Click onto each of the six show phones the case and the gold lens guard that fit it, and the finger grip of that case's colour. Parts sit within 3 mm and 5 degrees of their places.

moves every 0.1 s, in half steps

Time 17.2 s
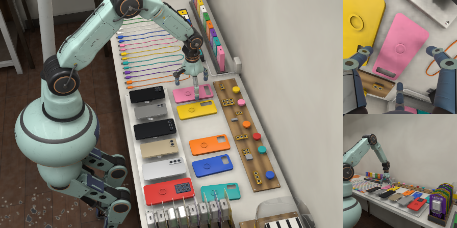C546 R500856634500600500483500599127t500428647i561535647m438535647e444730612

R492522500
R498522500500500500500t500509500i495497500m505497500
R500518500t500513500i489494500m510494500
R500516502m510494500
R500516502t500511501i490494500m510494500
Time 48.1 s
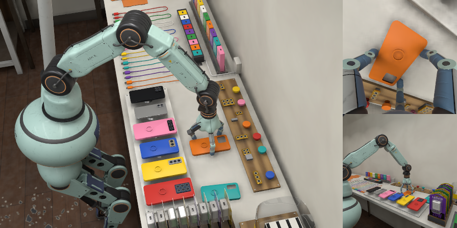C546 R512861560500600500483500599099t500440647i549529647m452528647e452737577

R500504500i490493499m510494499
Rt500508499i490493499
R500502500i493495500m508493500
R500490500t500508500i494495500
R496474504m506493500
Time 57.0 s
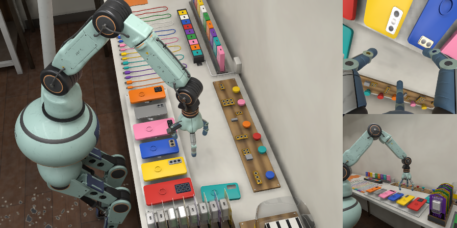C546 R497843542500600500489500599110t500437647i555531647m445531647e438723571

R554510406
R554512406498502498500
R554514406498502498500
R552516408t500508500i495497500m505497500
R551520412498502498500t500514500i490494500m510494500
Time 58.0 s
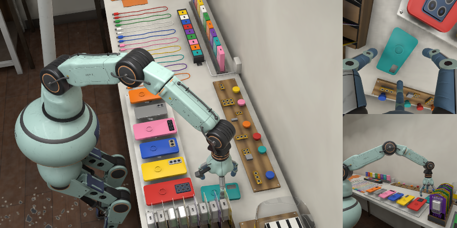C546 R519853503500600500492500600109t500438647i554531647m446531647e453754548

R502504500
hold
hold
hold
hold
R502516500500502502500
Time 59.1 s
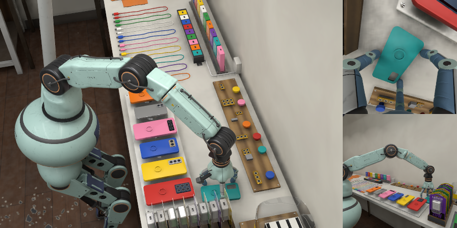C546 R519861503500600500493500600094t500446647i548528647m452528647e455759547

R500506500i490494500m510494500
Rt500495500i498499500m503498500
Rt500499500i496496500m507495500
Rt500503500i496496500m507495500
Rt500507500i490494499m511493499
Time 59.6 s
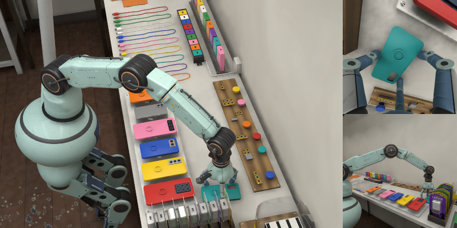C546 R519862503500600500493500600089t500445647i543525647m456526646e455759547

Rt500508500i490494499
Rt500509500i491494499
R500500500t500510500
R500488502i495493499m506495500
R496472506t500509499
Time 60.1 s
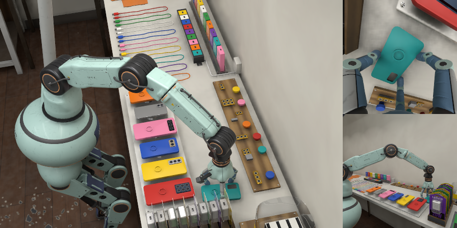C546 R519860504500600500493500600083t500445647i540525646m460525646e455759547

R485450521
R473436537502498500500i495492499m504494499
R460438560
R449450578500498502500
R443468588500498502500
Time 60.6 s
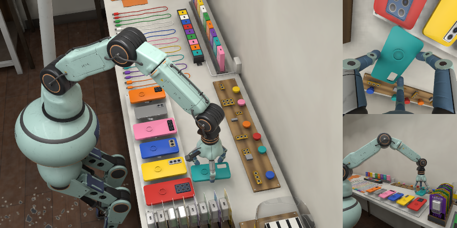C546 R510845518500600500491500600083t500445646i540524646m460524646e448739557

R439484590500496500500i495492499m503493500
R438494592
R438496592502498502500
R440498592502498502500
R439498590502496502500
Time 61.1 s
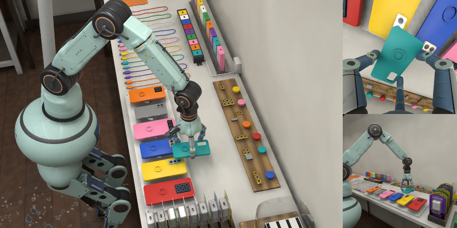C546 R493844544500600500489500599083t500444646i540524646m460524647e437722571

R440498592i496492499m502494499
R440496592500498500500
R439496590500496500500
R440498592
R439498590502498502500
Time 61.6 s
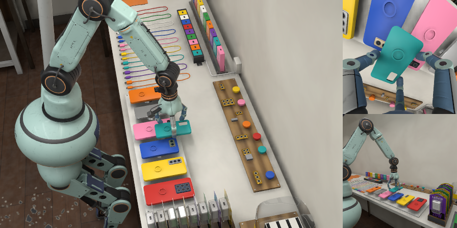C546 R476843569500600499486501599084t500444646i540523646m460523646e425712583

R439498590502498502500
R440502592502496502500
R439504590
R441506588
R445510582502498500500
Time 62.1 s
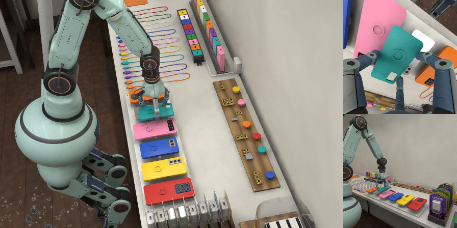C546 R460844594500600500484500599083t500444646i540523646m460523646e415706592

R460514560
R475514537
R491510518
R498506506
hold
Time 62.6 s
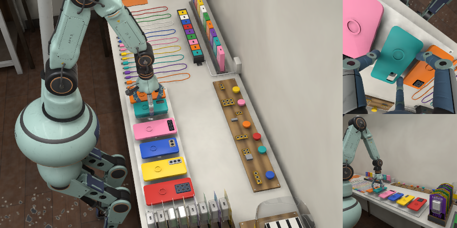C546 R455847601500600500483500599083t500444646i540523646m460523646e414706595

hold
hold
hold
hold
R498510500498498500500
R498518500
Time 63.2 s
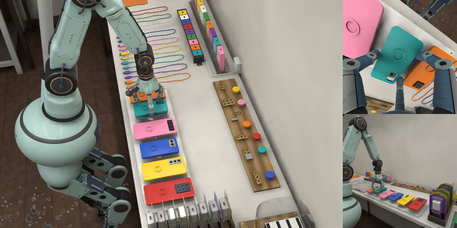C546 R455848601500600500483500598083t500444646i540523646m460523646e415707595

R498518500
R500516500
R500514500
R500510500t500507500i497495500m501495500
R500506500t500502500i499498500m500498500
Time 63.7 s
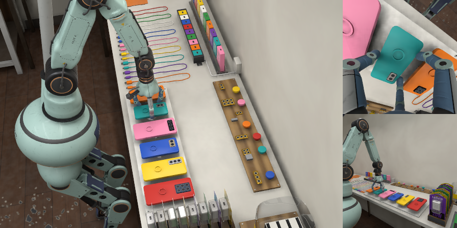C546 R455852601500600500483500598084t500444646i540524646m459524646e420709596

R500504500t500499500i501501500m499501500
Rt500497500i503501500m497502500
R500500500t500495500i505502500m495502500
R500494500t500494500i511506500m489505500
R500486498t500502500i505503500m495502500
R502482494t500507500i501501500m499501500
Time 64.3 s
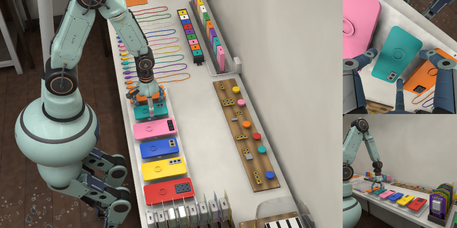C546 R455850601500600500483500598100t500438646i549528647m451528646e418708596

R504482490
R504488492i499499500
hold
hold
Rt500505500i495497500m505497500
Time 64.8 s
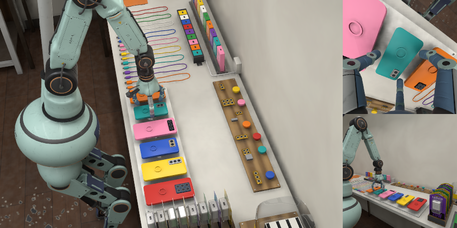C546 R455848600500600500483500598093t500445646i547527647m453527646e416707595

Rt500510500i490494500m510494500
Rt500511500i490494500m510494500
Ri494497500m505497500
Ri495497500m505497500
Rt500504500i496498500
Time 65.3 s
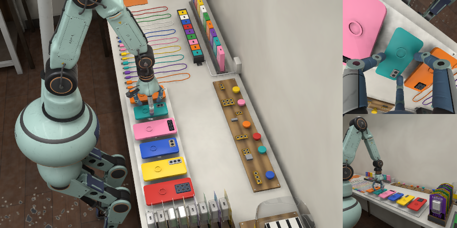C546 R455848600500600500483500598069t500457646i536521647m464521647e416707595

Rt500502500
Rt500507499i492496498m508495498
R500502500t500501500i498499500m502499500
R500510500t500505500i494497499m506497499
R500518500t500499501i503501501m497502501
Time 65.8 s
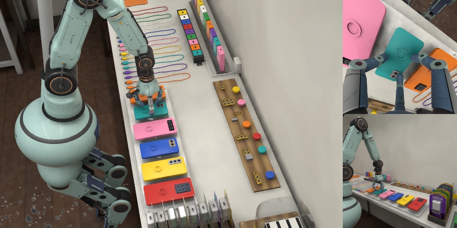C546 R455849600500600500483500598055t500463646i530518646m470518645e417708595

R500520500
R498524498i504502501m495502502
R498528500t500497500i505503501m494503502
R498532500t500496501i506503502m493503503
Ri507504503
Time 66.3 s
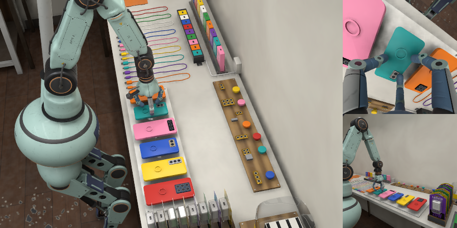C546 R455850600501600500483501598056t500463645i530518644m470518644e418708595

R498532498t500496502m492504504
Rt500495502i508505503m492504505
Ri509505504m491504505
Rt500494502i510505504m490505506
Rm489505506
R500528498t500491502i514507504m486507506
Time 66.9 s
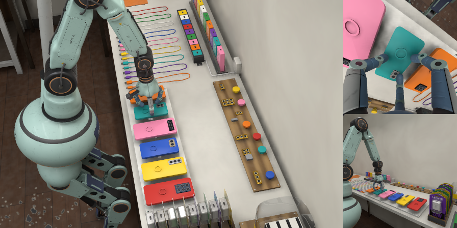C546 R455850600502600500483500598056t500463646i530517645m470517644e418708595

R502512500t500490502i515508504m484508506
R506492502t500490502i516509503m483509505
R529476513t500498500i513508502m482510504
R555466526t500507499i494497499m507496500
R579472537t500513499i495498498m499501497
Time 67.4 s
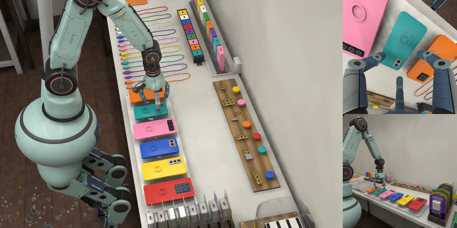C546 R464844604500600500483500598075t500458647i541523648m459523650e417707595

R594486542t500513499i494497498m499501497
R602494546t500513500i489494499m506497498
R602498546t500506500m510494499
R600502546t500505499i489494499m510494499
R602504546t500503499m511494499
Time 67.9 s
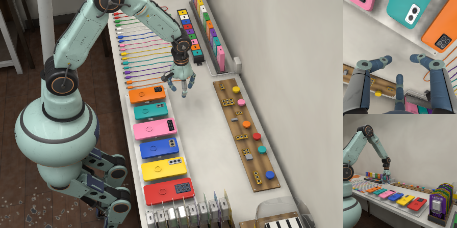C546 R491843616499600499482500598049t500472646i528516647m467519647e431716601

R602508546t500502500i495497500m511494500
R602512546500502498500i496498500m506497500
R600514546i497498500m504498500
R600518546t500503499i497498499m503498499
R596522542t500507498i493496497m508496497
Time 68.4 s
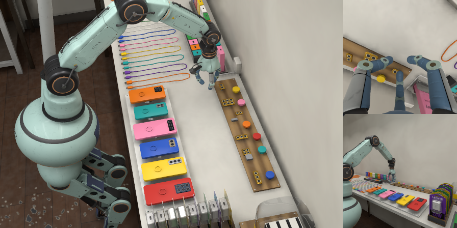C546 R519847629499600499483501599036t500475646i523513646m477513646e448734608

R588524539t500499500i499500500m501499500
R563524530t500497501
R539520519
R518514507
R504508502
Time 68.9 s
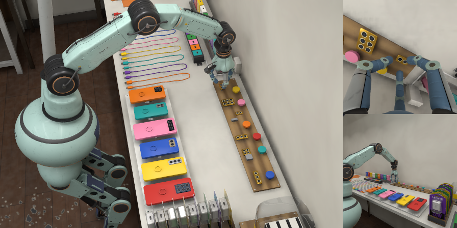C546 R531853634499600499483501599036t500474647i522513646m477513646e457749612

hold
hold
hold
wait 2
R502510502
R502520504
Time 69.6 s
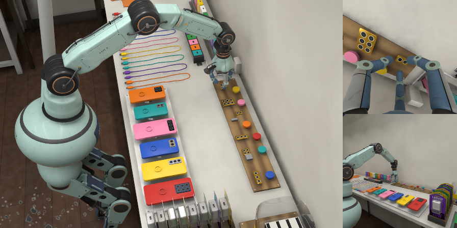C546 R531853634500600500483500599036t500474647i522513646m477513646e458749612

R500526504
R500526502502502498500t500506500i496497500m505498500
R500522502t500512500i491494500m510494500
R500514500500500500500t500512500i490494500m510494500
R500508500t500502499i498499499m503499499
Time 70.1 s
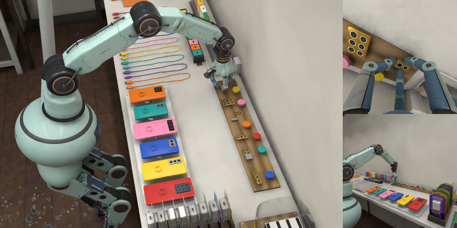C546 R531859635500600500484500599021t500483647i517509647m483509647e459752613

Rt500503498i495498497m505498497
hold
hold
hold
R500500500t500502499
R498488500
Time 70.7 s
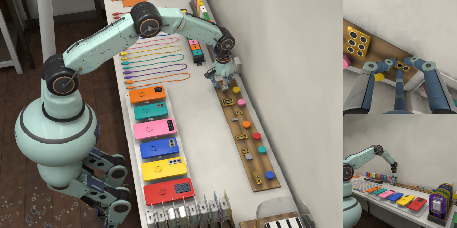C546 R531859635500600500484500599021t500483646i517509646m484509646e459752613

R496474494
R485460479
R472452459
R459458436
R449470420
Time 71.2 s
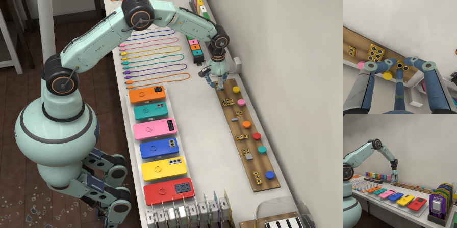C546 R524849624501600500484500599021t500483646i517509646m484509646e453740608

R445478414
R445480412
R445484412
R443486412
R445488412
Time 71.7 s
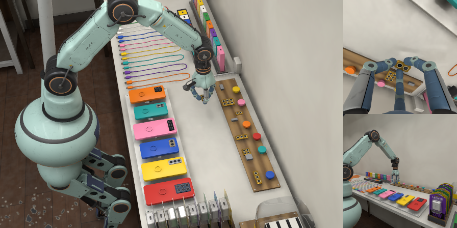C546 R509844600501600500484500599021t500483646i517509646m484509646e443725596

R445488412
R443492412
R445496414
R445498412
R443498412
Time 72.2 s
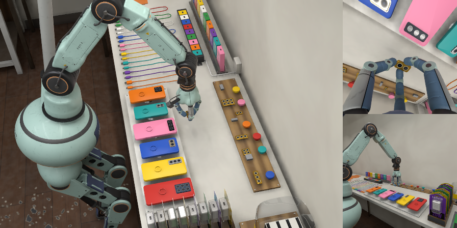C546 R493842576501600500484500599021t500483646i517509646m484509646e433717587

R443500412
R445504414
R449508416
R453512424
R466514445
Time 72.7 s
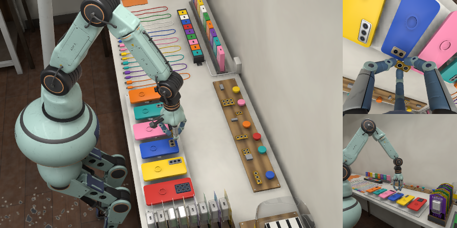C546 R479844553501600500484500599021t500483646i517509646m484509646e428714578

R477516467m505500498
R489512484
R498506496i495499498m505499498
hold
hold
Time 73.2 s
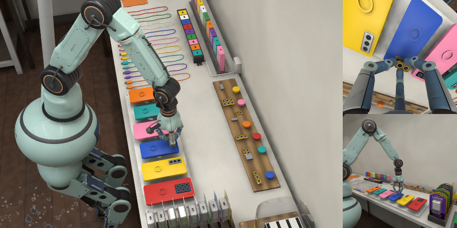C546 R477846550500600500484500599021t500483646i517510646m484510646e429715576

hold
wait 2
R504506496
R508514492502498502500
R506516494
R502512498500500500500t500501499i496499498m504499498
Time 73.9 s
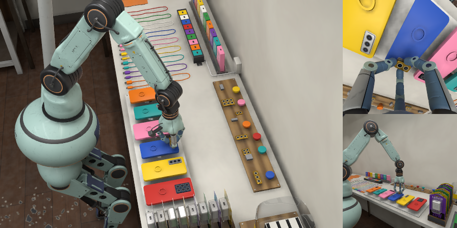C546 R478849549500600500483499599021t500483646i517510646m484510646e431717575

R498508500i499500500m501500500
Rt500499500i501501500m499501500
R500500500t500497500i503502500m497502500
R500498500t500496500i503502500m496502500
R500490500
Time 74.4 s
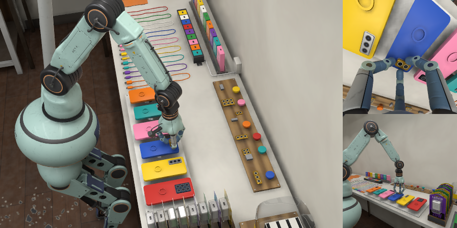C546 R478849549500600500483500599028t500480646i520511646m480511646e431717574

R500484504502500500500t500493500i504502500m496502500
R499486518508500502500t500489501i507504500m493504500
R495492534512500504500i507504500m493504500
R494496542514500503500
R494500540516500501500t500498500
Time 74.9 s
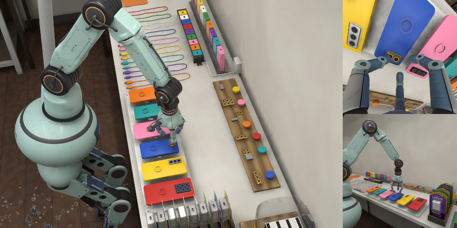C546 R477847557498600509483491598047t500469647i527516646m473516646e429715576

R495506524
R498514508
R500520502
R500524500502500502500
R500528502
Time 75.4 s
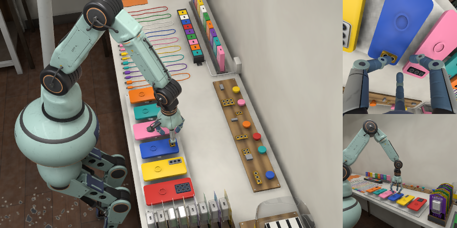C546 R476848558499599511484489598046t500472644i528516646m472516646e431716576

R500530504t500496502
R498530508t500494504
R498530508t500493505
Rt500492506
Rt500491506
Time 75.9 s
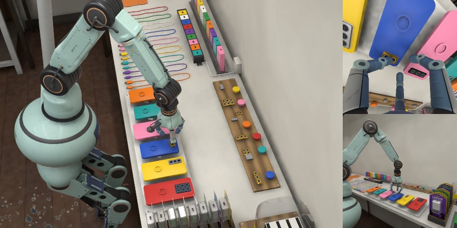C546 R476849558499600509484491598045t500473643i528516646m472516646e431716576

Rt500489507
Rt500488507
R500528510t500485507i502501500m498501500
R500512510t500483506
R504492510t500483505
